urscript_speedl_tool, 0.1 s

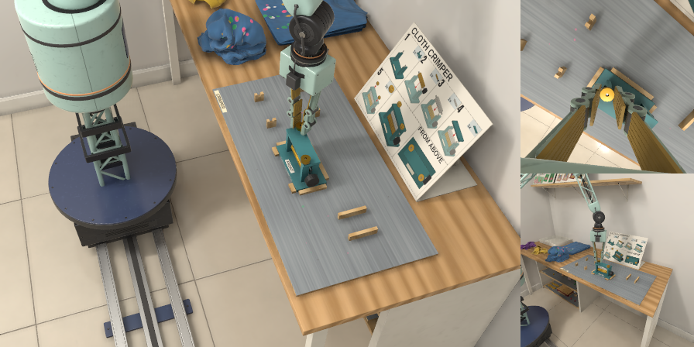R 133 1260 1200, -1 100 -1, 72 0 -70, 26. Base. Camera 1385, 1 78 63, 100 -2 0

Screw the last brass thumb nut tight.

speedl(in_tool([0.000, 0.000, 0.000, -0.01, -0.01, 1.53]), a=5)
rq_move(255)
set_base([0.000, 0.000, 0.00])
